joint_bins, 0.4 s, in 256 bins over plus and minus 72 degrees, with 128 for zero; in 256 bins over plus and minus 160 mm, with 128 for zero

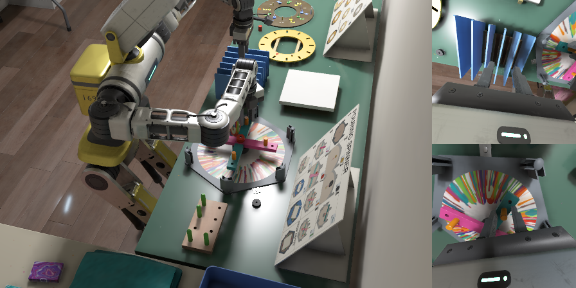R joints 87 -1 -90 84 -93 91 135, 387 86 74, 0 -2 -100, 75 66 -2, 31. L joints 117 75 -101 123 104 -99 45, 341 305 184, 0 0 -100, -7 -100 0, 41. Torso joints 350. Base. Camera 611 -1177 1227, -18 69 -70, 98 21 -5

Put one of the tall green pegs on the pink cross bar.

134 131 133 133 134 134 129 72 128 128 128 128 128 128 128 96 128 128 128 128
